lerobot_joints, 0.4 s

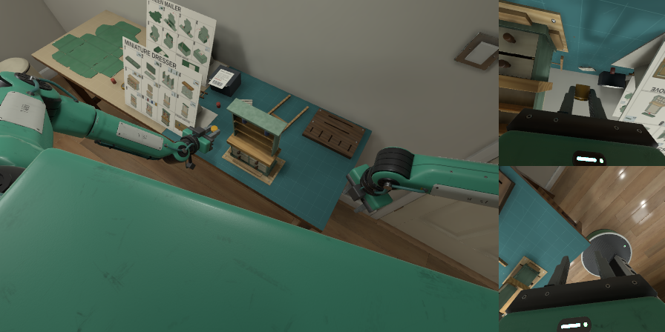R joints 78 47 -114 121 -116 67 -48, 425 -197 210, 1 0 -100, -77 -64 -1, 50. L joints 59 53 -120 92 -52 -43 -41, 591 329 113, 87 -23 -43, 25 97 0, 26. Torso joints 843. Base. Camera 116 21 852, 44 15 -89, 32 -95 0
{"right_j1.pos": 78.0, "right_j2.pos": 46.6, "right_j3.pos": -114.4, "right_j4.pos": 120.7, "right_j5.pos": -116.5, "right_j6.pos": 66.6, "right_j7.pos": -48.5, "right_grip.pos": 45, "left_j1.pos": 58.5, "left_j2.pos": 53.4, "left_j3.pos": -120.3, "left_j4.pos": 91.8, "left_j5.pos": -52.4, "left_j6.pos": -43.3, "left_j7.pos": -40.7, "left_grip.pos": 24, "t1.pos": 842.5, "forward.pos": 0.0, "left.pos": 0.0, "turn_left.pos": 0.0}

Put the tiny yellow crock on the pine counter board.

{"right_j1.pos": 78.1, "right_j2.pos": 46.6, "right_j3.pos": -114.4, "right_j4.pos": 120.6, "right_j5.pos": -116.3, "right_j6.pos": 66.6, "right_j7.pos": -48.6, "right_grip.pos": 45, "left_j1.pos": 56.4, "left_j2.pos": 56.3, "left_j3.pos": -122.5, "left_j4.pos": 108.0, "left_j5.pos": -48.4, "left_j6.pos": -55.1, "left_j7.pos": -52.1, "left_grip.pos": 0, "t1.pos": 841.4, "forward.pos": 0.0, "left.pos": 0.0, "turn_left.pos": 0.0}
